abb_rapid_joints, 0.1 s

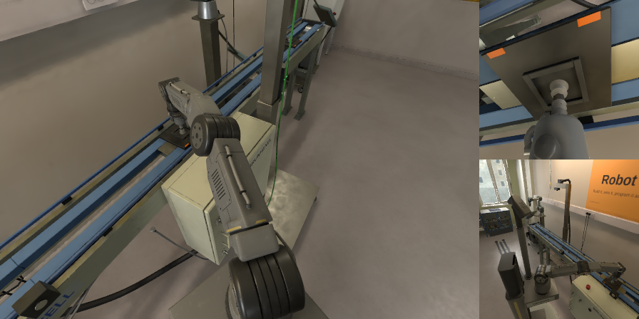R joints 21 68 26 40 -25 76 -21, 706 -147 9, 0 0 -100, -28 96 0, 40. Torso joints 486. Base. Head -38 48. Camera 2 103 630, 53 -41 -74, -62 -79 0
MoveAbsJ [21.5,67.8,25.8,39.6,-24.6,76.2,-21.0], vmax, fine, tool0;
g_MoveTo 40.0;
Set_torso [486.0];
Set_base [0.0,0.0,0.0];
Set_head [-38.0,48.0];

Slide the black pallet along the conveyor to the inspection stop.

MoveAbsJ [21.7,65.7,25.9,40.0,-24.1,77.9,-21.1], vmax, fine, tool0;
Set_base [0.0,0.2,0.0];
Set_head [-37.9,48.1];
